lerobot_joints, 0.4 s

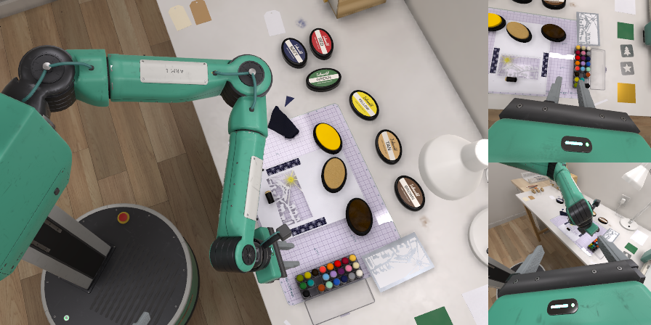R joints 38 29 -22 119 -86 82 -44, 502 -67 1275, -1 89 -45, 96 13 23, 110. L joints 70 34 -88 105 -141 100 110, 625 190 1062, 44 38 -81, 65 -76 -1, 31. Torso joints 820. Camera 724 -55 2307, -22 30 -93, 90 43 -7
{"right_j1.pos": 38.4, "right_j2.pos": 28.8, "right_j3.pos": -21.5, "right_j4.pos": 118.6, "right_j5.pos": -86.1, "right_j6.pos": 82.5, "right_j7.pos": -44.3, "right_grip.pos": 100, "left_j1.pos": 70.4, "left_j2.pos": 33.6, "left_j3.pos": -87.5, "left_j4.pos": 104.8, "left_j5.pos": -141.1, "left_j6.pos": 99.7, "left_j7.pos": 110.4, "left_grip.pos": 28, "t1.pos": 820.0}

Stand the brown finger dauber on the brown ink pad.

{"right_j1.pos": 38.5, "right_j2.pos": 28.8, "right_j3.pos": -21.5, "right_j4.pos": 118.6, "right_j5.pos": -86.0, "right_j6.pos": 82.5, "right_j7.pos": -44.2, "right_grip.pos": 100, "left_j1.pos": 70.8, "left_j2.pos": 30.7, "left_j3.pos": -98.8, "left_j4.pos": 96.3, "left_j5.pos": -151.1, "left_j6.pos": 94.1, "left_j7.pos": 116.3, "left_grip.pos": 28, "t1.pos": 819.2}
